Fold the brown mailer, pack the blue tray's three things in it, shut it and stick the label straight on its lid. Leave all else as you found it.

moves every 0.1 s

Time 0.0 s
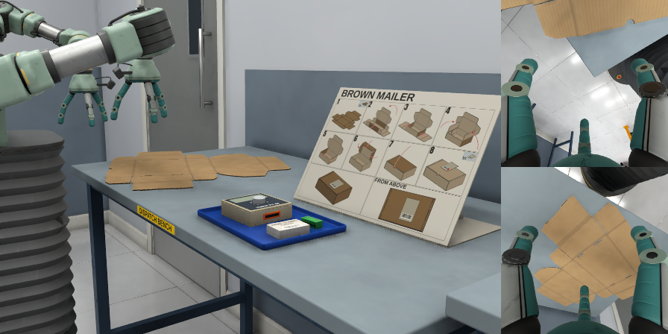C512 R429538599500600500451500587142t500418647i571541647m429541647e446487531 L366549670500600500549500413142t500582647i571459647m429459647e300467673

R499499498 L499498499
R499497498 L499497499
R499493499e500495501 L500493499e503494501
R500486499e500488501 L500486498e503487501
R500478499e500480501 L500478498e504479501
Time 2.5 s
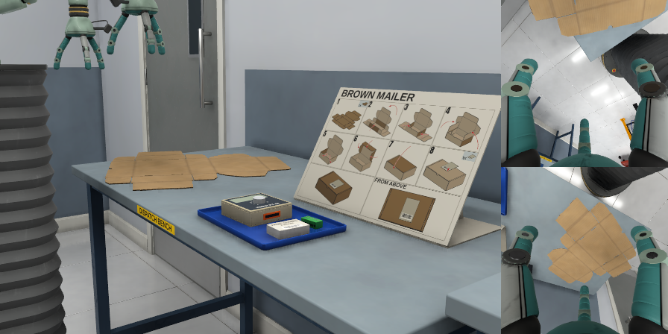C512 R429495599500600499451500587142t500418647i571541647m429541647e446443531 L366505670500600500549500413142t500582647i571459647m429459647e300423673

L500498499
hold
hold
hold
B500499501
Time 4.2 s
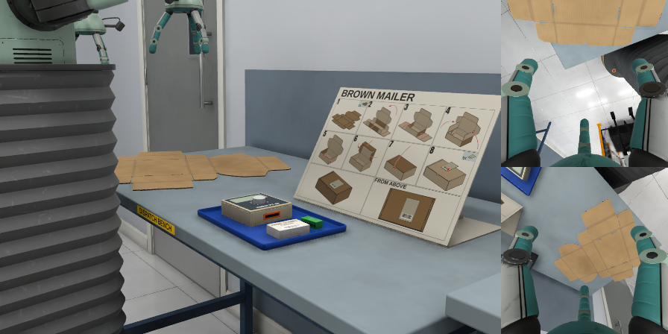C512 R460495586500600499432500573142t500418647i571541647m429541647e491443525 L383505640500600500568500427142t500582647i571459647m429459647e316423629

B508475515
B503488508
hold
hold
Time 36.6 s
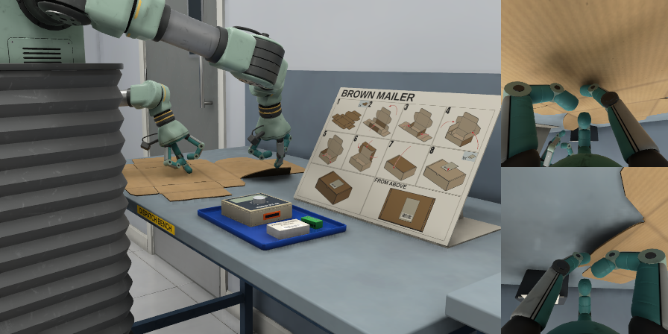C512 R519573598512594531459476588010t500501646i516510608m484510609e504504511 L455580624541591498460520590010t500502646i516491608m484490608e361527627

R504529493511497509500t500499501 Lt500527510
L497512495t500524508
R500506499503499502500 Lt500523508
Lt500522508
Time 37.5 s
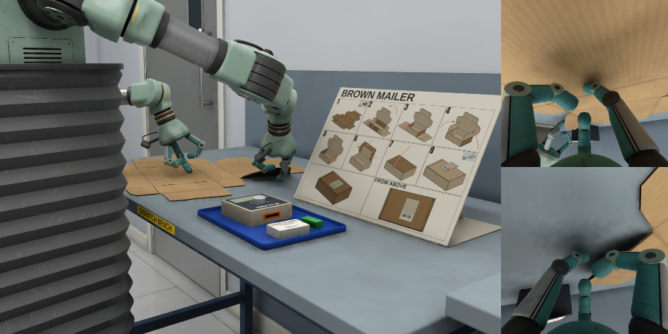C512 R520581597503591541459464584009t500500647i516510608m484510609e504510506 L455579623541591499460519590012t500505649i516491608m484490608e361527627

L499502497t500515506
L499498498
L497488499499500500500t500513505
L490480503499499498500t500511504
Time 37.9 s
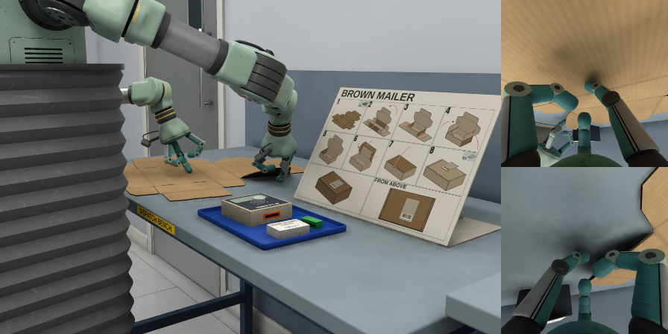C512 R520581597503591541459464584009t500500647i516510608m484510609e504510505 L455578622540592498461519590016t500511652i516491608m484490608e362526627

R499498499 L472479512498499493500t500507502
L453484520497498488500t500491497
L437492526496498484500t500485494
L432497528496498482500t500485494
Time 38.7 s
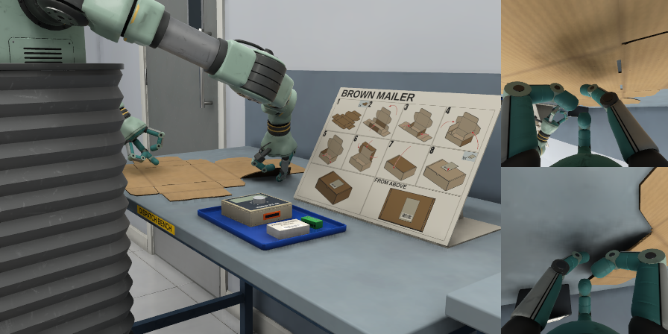C512 R520581597503591541459464584009t500500647i516510608m484510609e504510505 L427577635562578494464535587009t500500647i516491608m484490608e322521627

L493520503
L497517502
L498513502
L498514500
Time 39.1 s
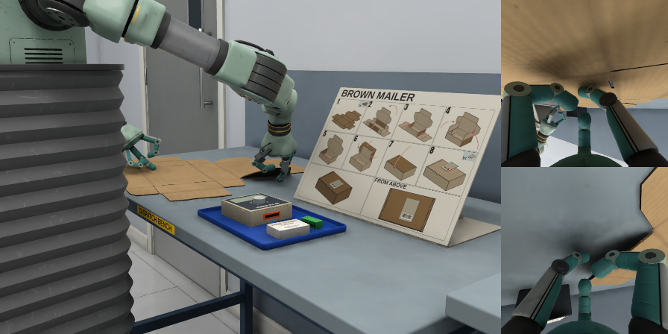C512 R520581597503591541459464584009t500500647i516510608m484510609e504510505 L425582637564576494465536586012t500495644i516491608m484490608e320523625

L497515499t500506503
L497516498
L497515497t500508505
L497514496t500510507
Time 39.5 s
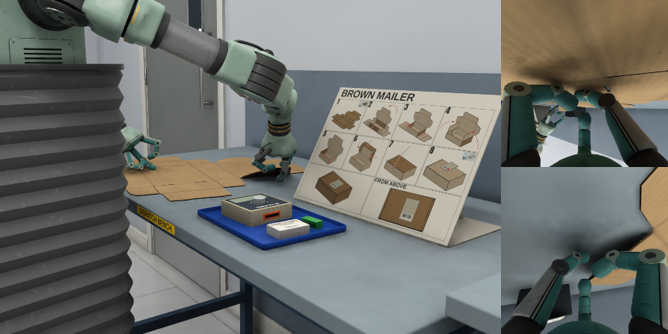C512 R520581597503591541459464584009t500500647i516510608m484510609e504510506 L425583639565576495465536586016t500489639i516491608m484490608e320524624

Lt500512509
Lt500516510
Lt500518511
Lt500520512
R499499501 Lt500522513
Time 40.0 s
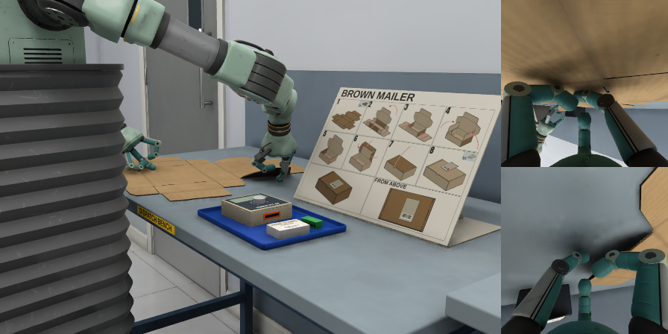C512 R520581597503591541459464584009t500500647i516510608m484510609e504510506 L425583639565576495465537586016t500488639i516491608m484490608e320524624

R497499508501500500500 L497515495t500524514
R493499515502500501500 L497517495t500526514
R491499522503500501500 L497518496t500528515
R490500524 Lt500530515
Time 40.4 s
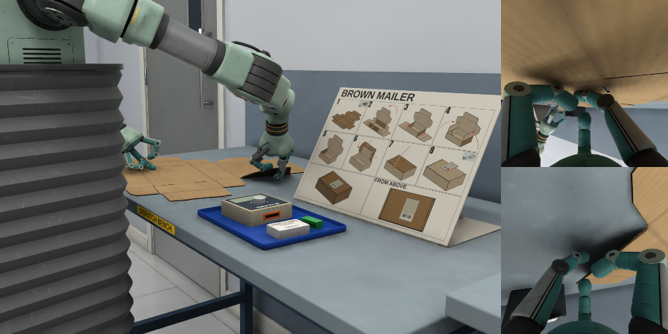C512 R518581601502590543460462583009t500500647i516510608m484510609e502511509 L425583639566575495465537586016t500488639i516491608m484490608e320524624

R490500526503499501500 Lt500532516
R490500525 Lt500534516
R492499520502499501500 Lt500537517
R494499514 Lt500538517
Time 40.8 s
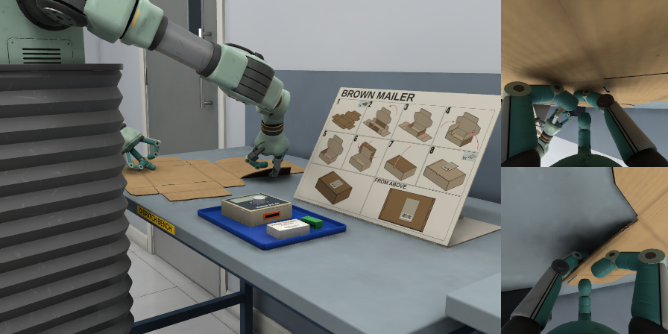C512 R515581609501589545459460582010t500500647i516510608m484510609e499511516 L425583639566575494465537586016t500489639i516491608m484490608e320524624

R496496509503500501500 Lt500541517
R496492507505499501500 Lt500542517
R497487505506499500500t500501499e506496492 L497519496t500544517
R497482502507499499500 Lt500545517
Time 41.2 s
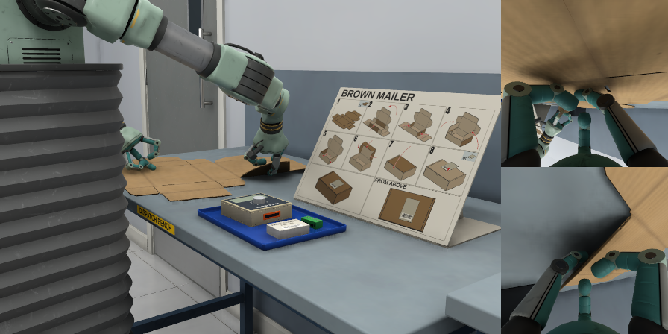C512 R514579610500588548459456580011t500498648i516510608m484510609e499512516 L425583639566575494465537586016t500490640i516491608m484490608e320524624

R497476501507499498500t500503498 Lt500546517
R497473500507499497500 Lt500546517
R498469501507499495500 Lt500546516
R499469500507499494500t500504498
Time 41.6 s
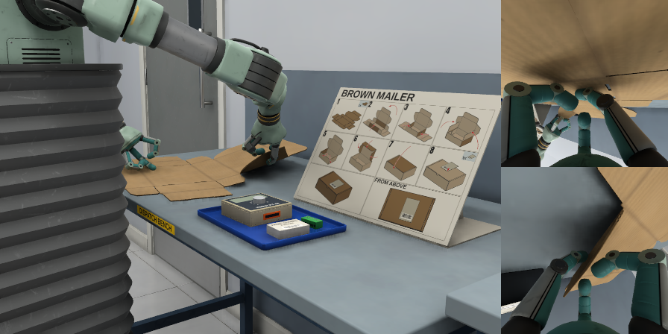C512 R513570611503583556456451575011t500498648i516510608m484510609e502509510 L425582638566575494466537586014t500492642i516491608m484490608e320524624

R499476501505499495500
Rt500505497 Lt500546515
Lt500546516
Rt500506497
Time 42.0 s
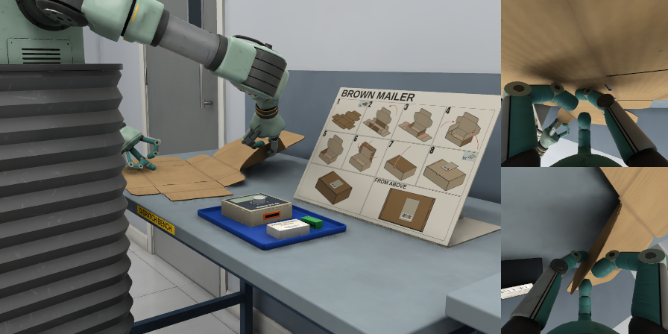C512 R513566611505581558454450573011t500498647i516510608m484510609e504508507 L425582638566575494466537586014t500492642i516491608m484490608e320524624

Rt500506497m499499499
Lt500545515
Rt500506496
hold
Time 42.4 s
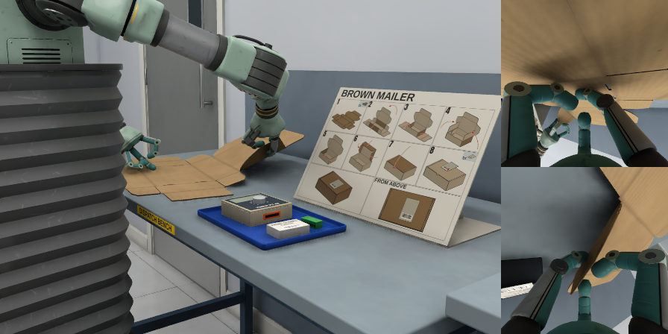C512 R513566611506581558454450573010t500499647i516510608m483510608e504508507 L425582638566575494466537586014t500492642i516491608m484490608e320524624

Rt500506496 Lt500544515
hold
Rt500506497
R499491501502499498500
R497478500505499493500m500499501 Lt500544515
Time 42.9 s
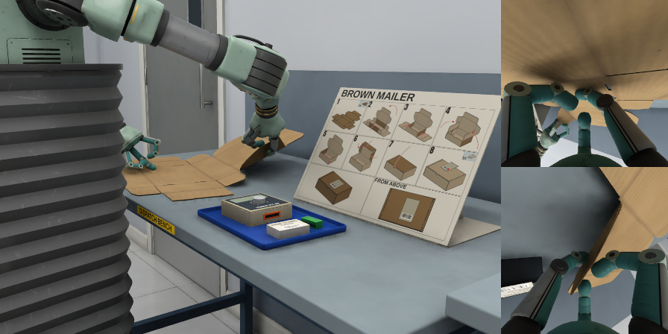C512 R513564611506580559453450573010t500500647i516510608m483510608e504507507 L425582638566575494466537586014t500491642i516491608m484490608e320524624

R494464499507498489500
R490456497508498487500t500506497 Lt500543515
R484452495508498488500
R476450493508498490500
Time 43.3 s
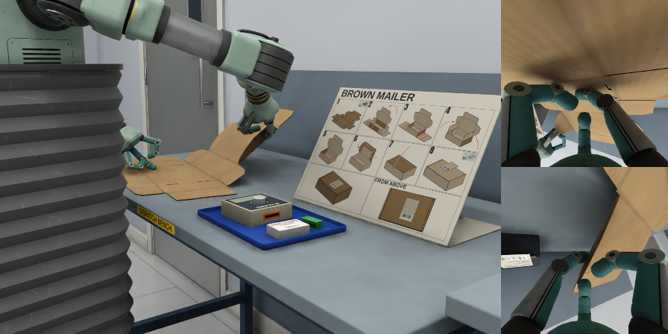C512 R510551609515574566445451568010t500499647i516510608m484509608e507505502 L426582639566575494465537586014t500492642i516491608m484490608e320524624

R468453489t500507496
R458457485503499499500 Lt500542515
R450464481500499505500m500501500
R444469479498499510500m500501500
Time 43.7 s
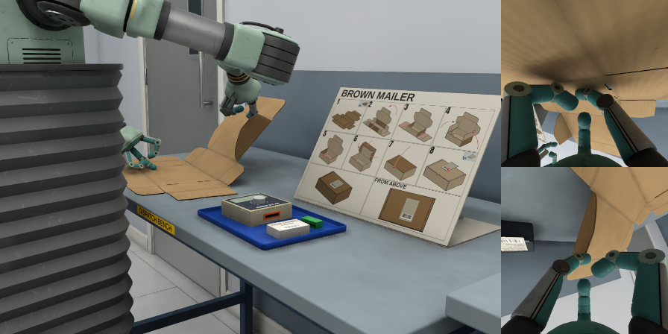C512 R497537605515571569444449565012t500505644i516510608m484509608e510501498 L426582639566575494465537586014t500492642i516491608m484490608e320524625

R441476477495499515500t500501499
R440484476492500519500t500496502
R439491476490500522500t500495503 Lt500541514
R439499476489500524500
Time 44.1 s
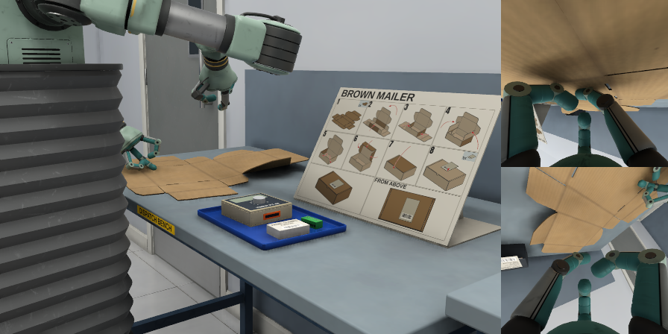C512 R478532597500577564454444569011t500502646i516510608m484510608e511496498 L426582639566575494465537586014t500492642i516491608m484490608e320524624

R441505477489499524500t500498501
R443511478490499523500 Lt500539515
R447516480491499520500 Lt500538515
R451521482491500517500 Lt500539515
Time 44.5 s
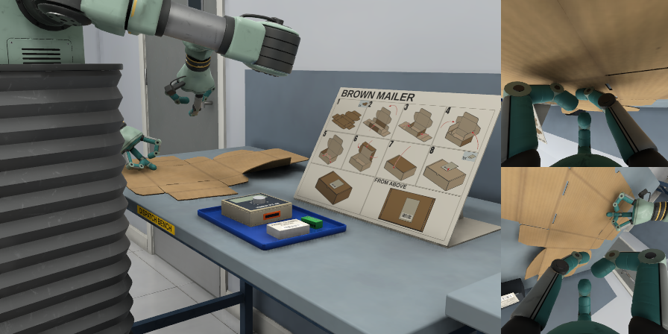C512 R460536589481581555468442575010t500501646i516510608m484510608e510497500 L426582639566575494465537586014t500493642i516491608m484490608e320524624

R456524483491500514500
R458526485492500512500 Lt500540515
R475516491
R504498502500500500500
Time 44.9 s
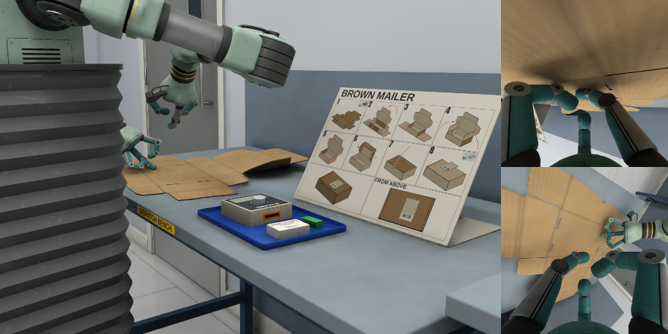C512 R448543585471582549475444579010t500500646i516510608m484510608e508503502 L426582639566575494465537586014t500492642i516491608m484490608e320524624

R531482513505500492500 Lt500541515
R548472520508500487500
R554474522508500484500
R557479523508500483500 Lt500542515
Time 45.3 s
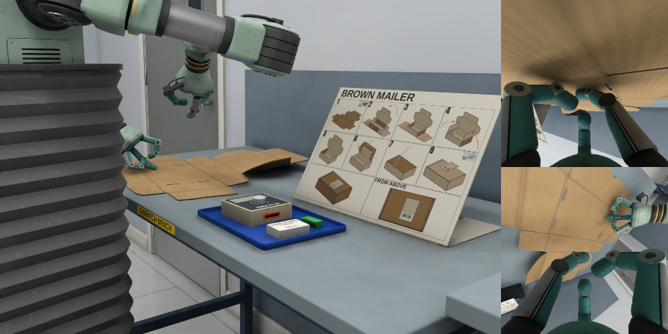C512 R463535591482581555467442575010t500500646i516510608m484510608e510497500 L426582639566575494465537586014t500493642i516491608m484490608e321524624

R557486523508500482500
R557491522508500482500 Lt500543516
R555496520507500483500
R552501516506500485500
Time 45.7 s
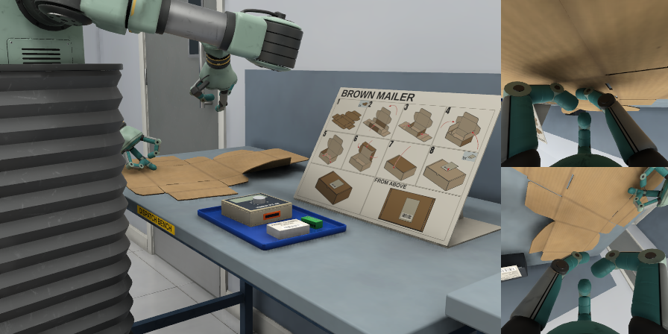C512 R481533597497578562456443570010t500500646i516510608m484510608e512495498 L426582638566575494465537586014t500493643i516491608m484490608e320524624

R549506511504500488500
R547509506503500490500 Lt500541514
R542509496501501492500
R536506484499502495500 Lt500541514
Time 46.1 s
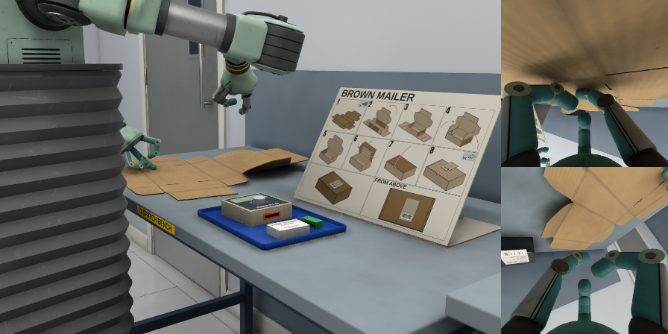C512 R496535598505576564450446568010t500500646i516510608m484510608e512496494 L426582639566575494465537586014t500492642i516491608m484490608e320524624

R528503472496503498500 Lt500541515
R523502463493504501500
R508505458488506504500 L496520496t500540515
R488511455483511508500 L496517495t500541515
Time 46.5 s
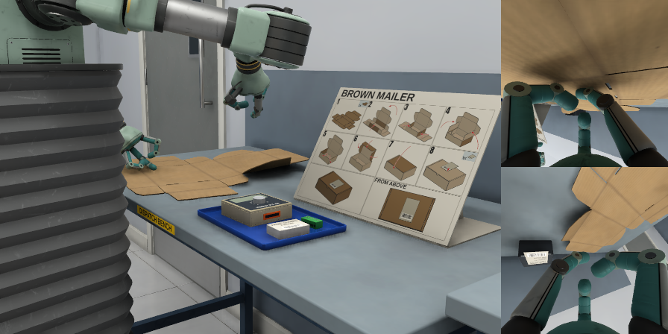C512 R502536586507581558454451575010t500500646i516510608m484510608e514494486 L426582638566575494465537586014t500493643i516491608m484490608e320524625

R470516455479515511500 L497514495t500540514
R459518455476518512500 L497511494t500540513
R463515462479516511500 L497511495
R475509475485510507500 L497511496t500536512
